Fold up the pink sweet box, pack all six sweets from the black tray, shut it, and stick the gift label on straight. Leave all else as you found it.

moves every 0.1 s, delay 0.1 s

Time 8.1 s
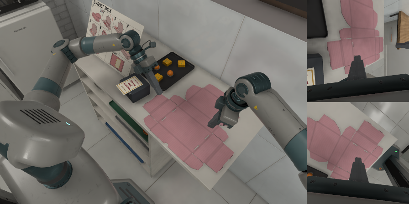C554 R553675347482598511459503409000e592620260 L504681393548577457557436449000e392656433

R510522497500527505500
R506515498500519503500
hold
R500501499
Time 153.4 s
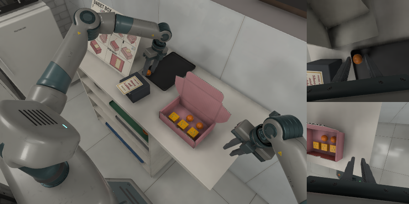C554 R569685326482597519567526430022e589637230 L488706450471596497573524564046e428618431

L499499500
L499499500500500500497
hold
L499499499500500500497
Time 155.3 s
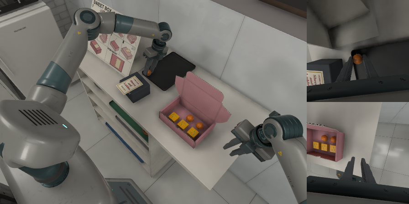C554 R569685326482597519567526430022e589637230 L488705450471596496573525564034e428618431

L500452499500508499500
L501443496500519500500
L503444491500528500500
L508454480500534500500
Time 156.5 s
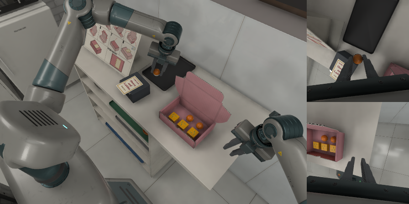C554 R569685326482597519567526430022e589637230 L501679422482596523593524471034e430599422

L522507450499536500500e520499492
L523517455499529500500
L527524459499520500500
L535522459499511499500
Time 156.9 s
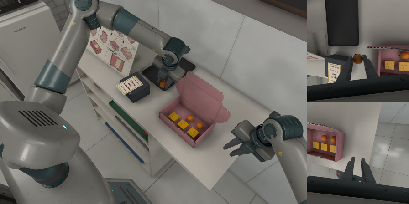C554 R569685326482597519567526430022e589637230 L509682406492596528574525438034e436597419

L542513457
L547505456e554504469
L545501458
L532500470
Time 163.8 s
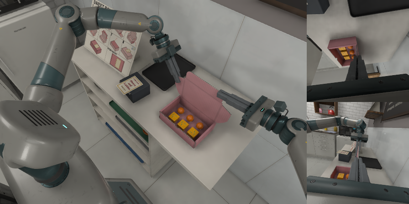C554 R559651370432517571573500569002e589633238 L526673404543579456572500569002e412615433

R499499499501500499500
R497499497507500493500
R494500494515500485500e500506491
R490502491525500474500
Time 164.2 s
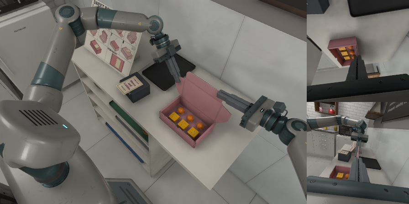C554 R558651369433517572573494569002e589633237 L526673404543579456572500569002e412615433

R488505488533500465500
R487509487539500459500 L499499499499500500500
R487512487543499455500
R489516489544499453500
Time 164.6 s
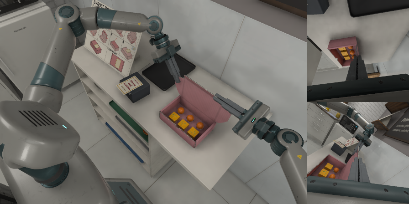C554 R555653366440514579560442556002e589639229 L526673404543579456572499569002e412615433

R491518491545499453500
R493520494545500453500
R495521496545500453500
R499521500545500453500
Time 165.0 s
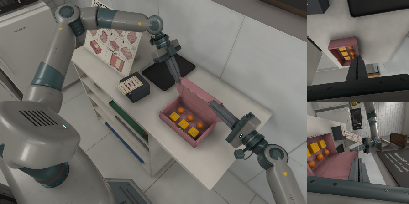C554 R552659363444503583514402513002e587657222 L526673404543579456572500569002e412615433

R501521502545500453500
R504519505544501454500e486560517
R506517507542501456500
R507513508538501461500
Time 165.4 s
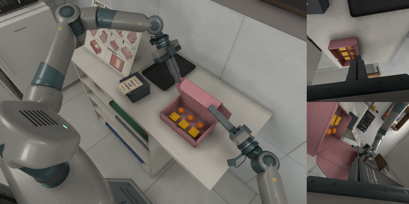C554 R553666364442491581462416463002e583679224 L526673404543579456572500569002e412615433

R507510508532501467500
R505506506521501478500
R502503503511501489500
hold
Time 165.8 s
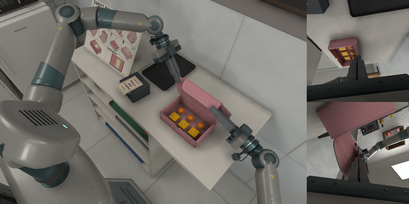C554 R555670366437485577437451440002e579692232 L526673404543579456572500569002e412615433

R499499499500501501500
R496495497489501511500
R493491494477501524500
R490486492466500536500
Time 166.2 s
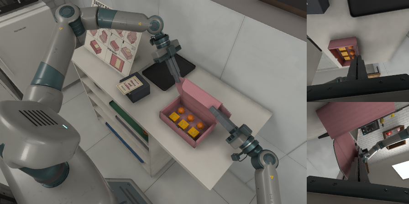C554 R555670366439486578440444443002e579692231 L526673404543579456572500569002e412615433

R490483491459500543500
R492480492456500546500
R494479494456500545500e515435488
R497481497462500539500e512441496
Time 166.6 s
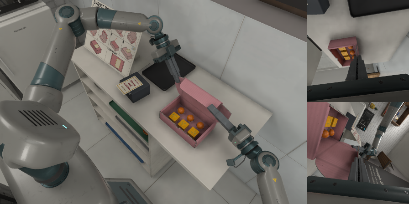C554 R552664363444495583480404481002e583677223 L526673404543579455572500569002e411616433

R499484499470500531500
R499490499482500520500
hold
hold
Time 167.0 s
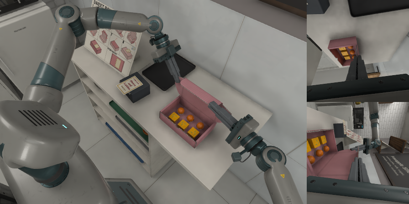C554 R552659363445504583514402513002e587660222 L526673404543579455572500569002e412616433

hold
R499498500500499500500
hold
hold
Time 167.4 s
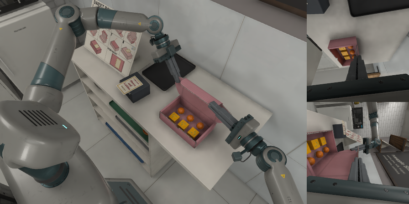C554 R552659363445504583515402514002e587659221 L526673404543579455572500569002e412616433

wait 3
R497498499
hold
hold
L500499500500500500500
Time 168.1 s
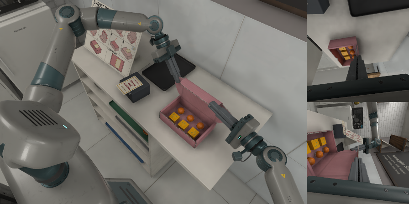C554 R552659363445504583515402514002e587659221 L526673404543579455572500569002e412616433

hold
hold
L499499499
R498498500500499500532
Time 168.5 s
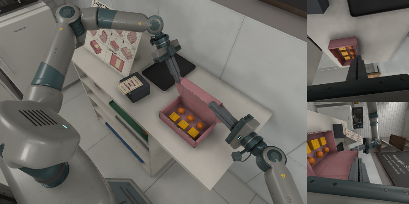C554 R552659363445504584515402514002e587659221 L526673404543579455572500569002e412616433

hold
hold
hold
R503499494
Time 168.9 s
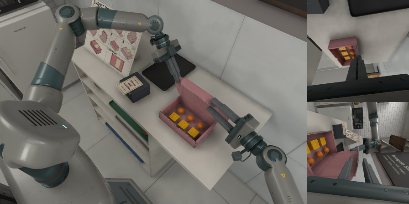C554 R552659363445504583515402515034e587658222 L526673404543579455572500569002e412616433

R509499484
R515498475
R518498471
R518498474503495493500
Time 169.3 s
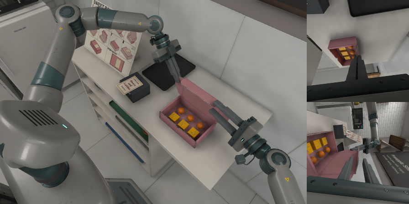C554 R554659359445504583515402515034e586658218 L526673404543579455572500569002e412616433

R517498481507488480500
R515499488510481468500
R514499492512478461500
R514499493513477459500
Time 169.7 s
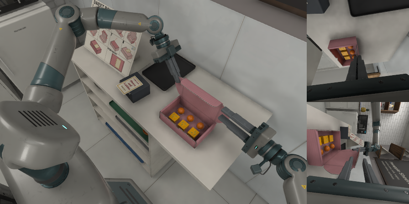C554 R560658351437510577496400509034e586657216 L526673404543579455572500569002e412616433

R514499493513477458500e509482538
R514499493513476458500e507478535
R514499493513476458500
R514500494513476459500
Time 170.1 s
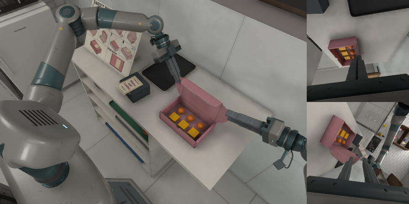C554 R566658349428532562449415486034e588652228 L526673404543579455572500569002e412615433

R515501496513477459500
R514502499513477458500
R512503504513477458500
R510504509512478460500
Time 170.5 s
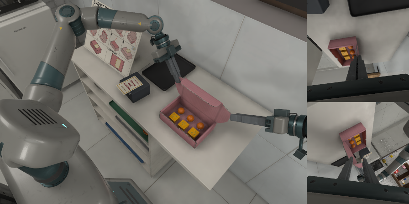C554 R571659348435558549424452457034e590645237 L526673404543579455572500569002e412615433

R507507516511479462500e500483524
R501512519509484470500e500490521
R492520520505490482500e500500517
R487526518e500506512
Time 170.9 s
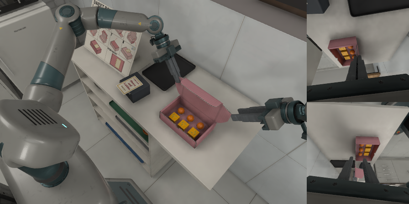C554 R574662352454577544425494434034e590639244 L526673404543579455572500569002e412615433

R483530517e500511511
R485524514e501512510
R490514508
hold
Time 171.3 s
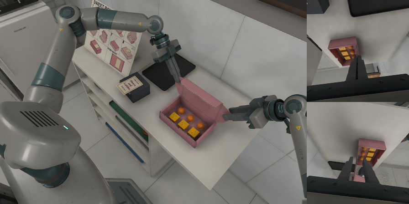C554 R569671358457579544428499431034e590642247 L526673404543579455572500569002e412616433

R498502500
hold
hold
hold
hold
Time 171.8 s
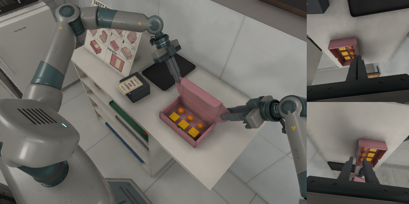C554 R569673359457579544428499431034e590643248 L526673404543579455572500569002e412615433

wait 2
R501500500501499499466 L500499499
R503500501 L500499499500499499500
R503500501501499499500
hold
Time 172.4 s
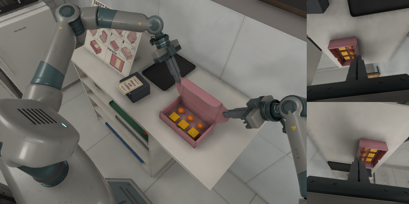C554 R569673360457579544428500430002e590643248 L526673404543579456572500570002e412615433

hold
R500500500500502500500 L500499500500498500500
R499499499499512501500 L499499499499488501500
R498499499498523502500 L499499498498477503500
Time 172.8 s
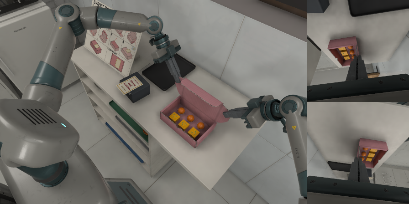C554 R569673360458579545428500431002e590643248 L526673404544579456571500571002e412615433

R496499499496534502500e499484477 L498498495497466505500
R495499498495539503500e498479479 L498498494497461506500e492452482
R494499499494542503500 L499498493497458507500
R493499501493542502500 L501498493498458508500
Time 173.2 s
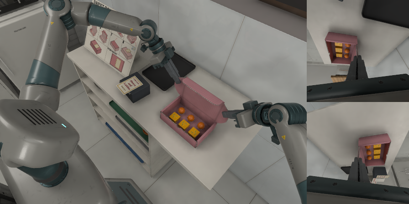C554 R569673360475580555407495464002e590639241 L526673403554580473538505592002e406606430

R493499502492542502500 L502498492498458509500
R493499503491542501500 L503498493499458509500e545417432
R493499505491543500500 L504498493500457510500
R492499506490544500500 L505498493500456511500
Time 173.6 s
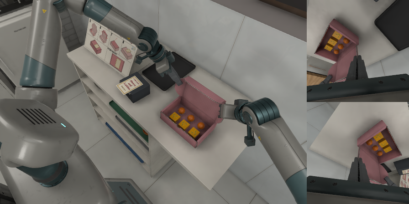C554 R567672360501584554401492515002e589631242 L527672401554584499489509599002e413579414

R492499508489547499500 L507498494501452512500e569456417
R492499509489549498500e481463574 L508498494503449512500e566481438
R494499508491538497500 L506499495503461509500e548498466
R496500504496519498500 L502499498502481504500
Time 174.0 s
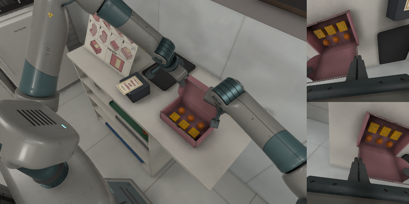C554 R565672363527590535424498565002e585619262 L530672398535590527436502577002e435560385

R498501496504491498500 L495500501502510495500
R498501489511467497500 L488500501503533488500
R499502485514453494500 L484501500505547486500
R500503485513449492500e513538423 L484501499507550486500
